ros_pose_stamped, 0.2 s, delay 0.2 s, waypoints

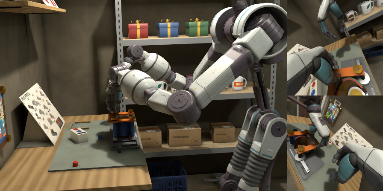R 641 -339 218, 0 0 -100, 90 43 0, 34, tips 21 30 153, 34 85 155, 9 85 154. L 680 -163 150, 2 -3 -100, -39 92 -4, 15, tips 29 -41 152, 33 -74 154, 8 -78 154. Base. Camera 656 1652 623, -7 -97 -22, -100 8 -3
right_pose: {position: {x: 0.6409, y: -0.3392, z: 0.2180}, orientation: {x: 0.533, y: 0.846, z: 0.001, w: 0.000}}
right_gripper: {position: 0.0342}
right_thumb: {thumb_x: 0.0211, thumb_y: 0.0304, thumb_z: 0.1531}
right_index: {index_x: 0.0336, index_y: 0.0849, index_z: 0.1547}
right_middle: {middle_x: 0.0089, middle_y: 0.0850, middle_z: 0.1542}
left_pose: {position: {x: 0.6801, y: -0.1628, z: 0.1497}, orientation: {x: -0.198, y: 0.980, z: -0.017, w: 0.007}}
left_gripper: {position: 0.0146}
left_thumb: {thumb_x: 0.0286, thumb_y: -0.0409, thumb_z: 0.1523}
left_index: {index_x: 0.0335, index_y: -0.0741, index_z: 0.1539}
left_middle: {middle_x: 0.0076, middle_y: -0.0778, middle_z: 0.1541}
base: {forward: 0.0000, left: 0.0000, turn_left: 0.000}

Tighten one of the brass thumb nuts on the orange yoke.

right_pose: {position: {x: 0.6410, y: -0.3388, z: 0.2180}, orientation: {x: 0.533, y: 0.846, z: 0.001, w: 0.000}}
right_gripper: {position: 0.0343}
right_thumb: {thumb_x: 0.0210, thumb_y: 0.0302, thumb_z: 0.1531}
right_middle: {middle_x: 0.0089, middle_y: 0.0841, middle_z: 0.1541}
left_pose: {position: {x: 0.6804, y: -0.1629, z: 0.1501}, orientation: {x: -0.194, y: 0.981, z: -0.017, w: 0.006}}
left_gripper: {position: 0.0003}
left_thumb: {thumb_x: 0.0195, thumb_y: -0.0683, thumb_z: 0.1413}
left_index: {index_x: 0.0309, index_y: -0.0605, index_z: 0.1489}
left_middle: {middle_x: 0.0079, middle_y: -0.0638, middle_z: 0.1480}
base: {forward: 0.0000, left: 0.0002, turn_left: 0.000}
